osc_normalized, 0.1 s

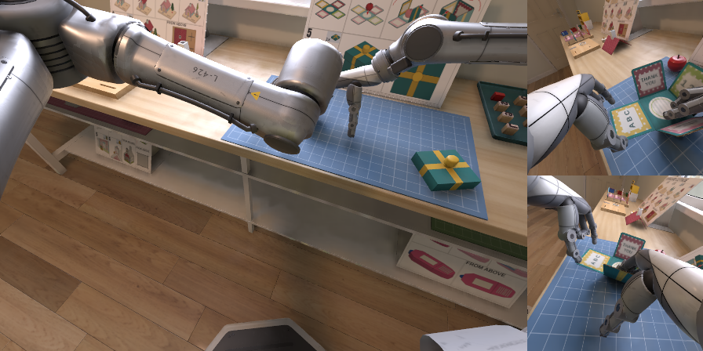R 581 -206 28, -24 24 -94, 70 71 0, 104, tips 9 -10 133, 25 111 135, 6 113 135, -11 113 132. L 566 -73 38, 25 -23 -94, -65 -76 1, 46, tips 12 -8 133, 16 -94 134, 7 -47 80, -11 -43 71. Base. Head -5 51. Camera 131 -9 396, 63 -6 -77, -9 -100 0

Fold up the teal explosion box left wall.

[0.000, 0.000, 0.000, 0.000, 0.000, 0.000, -1.00, 0.000, 0.000, 0.000, 0.000, 0.000, 0.000, 0.000, 0.000, 0.000, 0.000, 0.000, 0.000, 0.001, 0.001, -0.037, 0.000, 0.000, 0.000, 0.10, 0.000, 0.000, 0.000, 0.000, 0.000, 0.000, 0.000, 0.000, 0.000, 0.000, 0.000, 0.000, 0.000, 0.000, 0.000, 0.000, 0.000]
